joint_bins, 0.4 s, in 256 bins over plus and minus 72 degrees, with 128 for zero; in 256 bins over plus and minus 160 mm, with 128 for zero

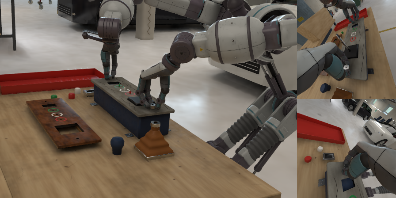R joints 140 15 -114 88 -72 109 0, 715 -41 123, 0 0 -100, -40 -92 0, 14, tips 24 39 153, 31 74 154, 5 73 154. L joints -5 106 29 116 112 -41 -25, 637 358 123, 0 1 -100, -64 77 1, 15, tips 21 -39 152, 31 -75 154, 6 -73 154. Torso joints 348. Base. Camera 1107 1713 606, -30 -90 -31, -95 30 6

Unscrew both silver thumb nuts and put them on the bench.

131 131 127 142 107 122 98 1 128 128 128 128 128 128 128 128 128 144 133 110 140 82 134 205 0 128 128 128 128 128 128 128 128 128 128 128 128 128
